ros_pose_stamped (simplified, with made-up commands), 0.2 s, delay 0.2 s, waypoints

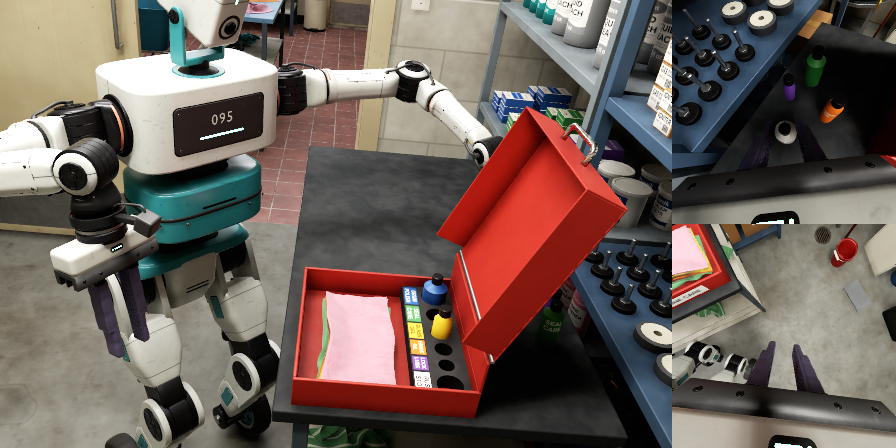R 434 -351 177, 17 3 -98, 21 -98 0, 32. L 614 455 70, 58 -5 -82, -8 -100 0, 40. Base. Camera 1078 -620 780, -60 62 -51, 68 73 9
right_pose: {position: {x: 0.4338, y: -0.3510, z: 0.1768}, orientation: {x: -0.990, y: -0.106, z: -0.088, w: 0.007}}
right_gripper: {position: 0.0319}
left_pose: {position: {x: 0.6142, y: 0.4547, z: 0.0699}, orientation: {x: 0.952, y: -0.037, z: 0.303, w: 0.012}}
left_gripper: {position: 0.0403}
base: {forward: 0.0000, left: 0.0000, turn_left: 0.000}

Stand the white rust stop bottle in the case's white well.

left_pose: {position: {x: 0.6143, y: 0.4547, z: 0.0701}, orientation: {x: 0.953, y: -0.040, z: 0.301, w: 0.011}}
left_gripper: {position: 0.0343}
base: {forward: -0.0001, left: 0.0001, turn_left: 0.000}
